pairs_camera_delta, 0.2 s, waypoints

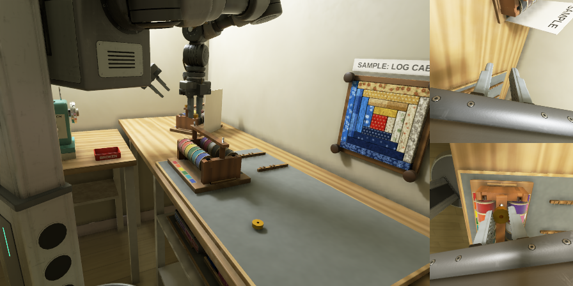R -74 -106 981, -5 95 31, 74 -18 65, 25. L -228 -230 1192, 61 61 51, 66 -74 9, 30. Base. Camera 1206, 4 -95 -31

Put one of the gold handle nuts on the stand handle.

R: position x=+0 y=+5 z=+2 grip=-25 | L: position x=+0 y=+0 z=+0 | base forward=+0 left=+0 turn_left=+0.0
